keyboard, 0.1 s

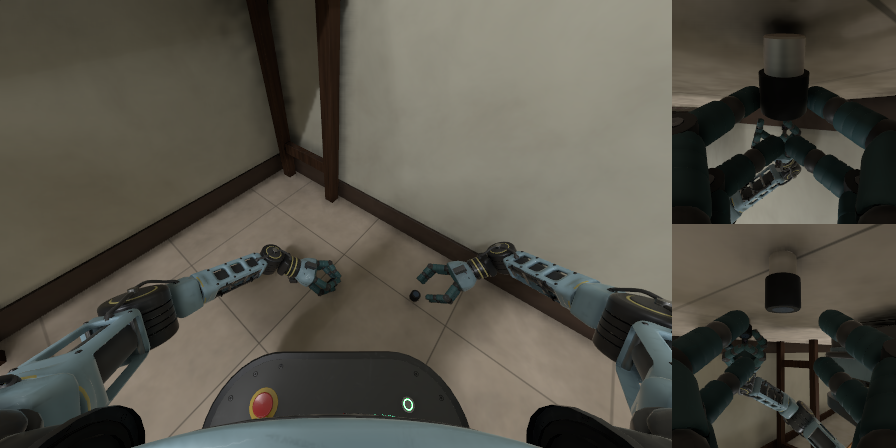R 278 652 289, -81 57 -14, 17 0 -98, 44, tips 19 -30 131, 19 30 131, -19 30 131, -19 -30 131. L -4 675 326, 85 52 -4, 5 0 100, 24, tips 19 20 131, 19 -21 131, -19 -7 127, -19 9 127. Base. Head 0 50. Camera 731, 0 77 64, 100 0 0

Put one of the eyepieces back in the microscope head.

L> a1 x14
